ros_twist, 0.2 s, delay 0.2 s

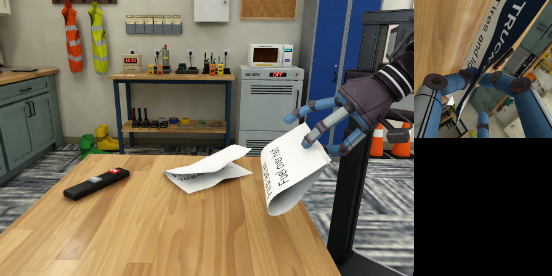R 658 34 1079, 44 -59 -68, 40 -55 73, 47, tips 0 -14 147, 1 1 142, -68 39 147. Camera 1148 289 1260, -65 -69 -31, -73 68 1

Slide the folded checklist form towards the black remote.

twist: {linear: {x: -0.020, y: -0.146, z: -0.010}, angular: {x: 0.03, y: 0.04, z: -0.46}}
gripper: {position: 0.046}
thumb: {thumb_x: 0.000, thumb_y: 0.000, thumb_z: 0.000}
index: {index_x: 0.000, index_y: 0.000, index_z: 0.000}
middle: {middle_x: 0.000, middle_y: 0.000, middle_z: 0.000}
